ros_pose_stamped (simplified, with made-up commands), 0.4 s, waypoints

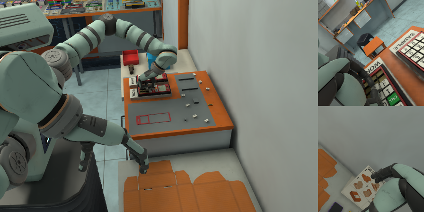R 364 -375 1307, 0 0 -100, 100 0 0, 81, tips 13 -10 103, 18 89 104, 3 90 105. L 388 388 951, -2 9 -100, 99 16 0, 2, tips 15 -27 90, 16 -47 92, 6 -36 58. Base. Camera 447 -695 1666, 0 80 -60, 100 -2 -4
right_pose: {position: {x: 0.3639, y: -0.3751, z: 1.3072}, orientation: {x: 0.706, y: 0.708, z: 0.000, w: 0.003}}
right_gripper: {position: 0.0806}
right_thumb: {thumb_x: 0.0126, thumb_y: -0.0103, thumb_z: 0.1033}
right_index: {index_x: 0.0178, index_y: 0.0890, index_z: 0.1043}
right_middle: {middle_x: 0.0034, middle_y: 0.0896, middle_z: 0.1053}
left_pose: {position: {x: 0.3883, y: 0.3880, z: 0.9511}, orientation: {x: -0.648, y: -0.761, z: -0.029, w: 0.036}}
left_gripper: {position: 0.0021}
left_thumb: {thumb_x: 0.0147, thumb_y: -0.0268, thumb_z: 0.0905}
left_index: {index_x: 0.0159, index_y: -0.0468, index_z: 0.0921}
left_middle: {middle_x: 0.0057, middle_y: -0.0362, middle_z: 0.0580}
base: {forward: 0.0000, left: 0.0000, turn_left: 0.000}

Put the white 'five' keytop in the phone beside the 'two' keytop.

right_pose: {position: {x: 0.3639, y: -0.3750, z: 1.3072}, orientation: {x: 0.706, y: 0.708, z: 0.000, w: 0.002}}
left_pose: {position: {x: 0.3884, y: 0.3881, z: 0.9493}, orientation: {x: -0.648, y: -0.761, z: -0.029, w: 0.036}}
left_gripper: {position: 0.0000}
left_thumb: {thumb_x: 0.0153, thumb_y: -0.0287, thumb_z: 0.0894}
left_index: {index_x: 0.0163, index_y: -0.0438, index_z: 0.0906}
left_middle: {middle_x: 0.0057, middle_y: -0.0362, middle_z: 0.0584}
base: {forward: 0.0000, left: -0.0002, turn_left: 0.000}
